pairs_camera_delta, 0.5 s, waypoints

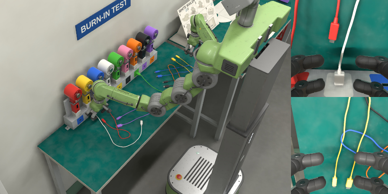R 310 -291 2233, -3 68 73, -62 56 -55, 37, tips 18 -27 130, 18 26 130, -18 26 130, -18 -27 130. L -282 96 1934, -20 55 81, -61 57 -54, 39, tips 18 27 131, 18 -27 131, -18 -27 131, -18 27 131. Base. Camera 1531, 3 -68 -73

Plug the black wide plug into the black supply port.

R: position x=+1 y=+0 z=-1 rotation rx=+0.0 ry=-0.1 rz=+0.1 grip=+1 thumb thumb_x=+0 thumb_y=+0 thumb_z=+0 index index_x=+0 index_y=+0 index_z=+0 middle middle_x=+0 middle_y=+0 middle_z=+0 ring ring_x=+0 ring_y=+0 ring_z=+0 | L: position x=+110 y=-4 z=-28 rotation rx=-0.7 ry=-3.8 rz=-6.6 grip=-1 thumb thumb_x=+0 thumb_y=+0 thumb_z=+0 index index_x=+0 index_y=+0 index_z=+0 middle middle_x=+0 middle_y=-1 middle_z=+0 ring ring_x=+0 ring_y=+0 ring_z=+0 | base forward=+0 left=+0 turn_left=+0.0
